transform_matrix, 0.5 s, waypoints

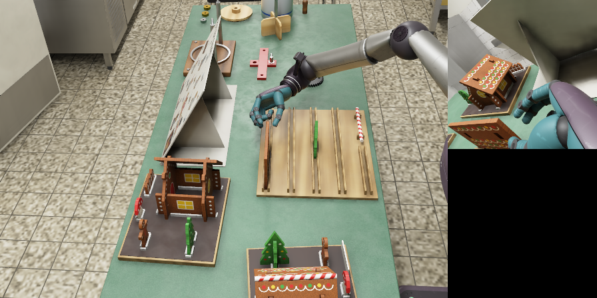R 572 -281 97, 0 94 -34, 100 0 0, 26, tips 15 26 125, 24 67 126, 6 67 125, -10 40 66, -22 39 59. Base. Camera 521 968 1058, 11 -76 -64, -99 -10 -6
matrix: 0.004 1.000 0.002 0.572 0.336 -0.003 0.942 -0.281 0.942 -0.003 -0.336 0.097; gripper: 0.026; thumb: 0.015 0.026 0.125; index: 0.024 0.067 0.126; middle: 0.006 0.067 0.125; ring: -0.010 0.040 0.066; little: -0.022 0.039 0.059
base: 0.000 0.000 0.000

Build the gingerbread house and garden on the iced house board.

matrix: 0.004 1.000 0.004 0.572 0.339 -0.005 0.941 -0.278 0.941 -0.002 -0.339 0.095; thumb: 0.015 0.027 0.125; index: 0.024 0.067 0.125; ring: -0.010 0.040 0.065; little: -0.021 0.039 0.059
